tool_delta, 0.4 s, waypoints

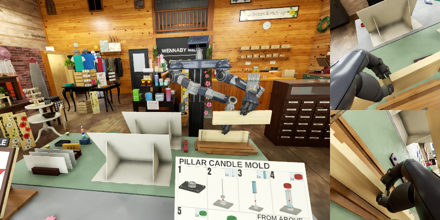R 407 497 1007, -39 92 2, -14 -4 -99, 12, tips 15 32 125, 24 58 126, 7 59 125, -10 43 56, -22 42 51. L 463 313 891, -35 94 4, 13 0 99, 12, tips 15 -32 125, 23 -59 125, 6 -58 125, -10 -43 56, -22 -42 50. Base. Camera 1446, -1 30 95, 100 3 0

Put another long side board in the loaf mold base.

R502500503500502500488t500510497i499495498m499497499r500499501l501499501 L500500499500500500488t501489497i499503499m500506497r500500500l501500500 B500500500
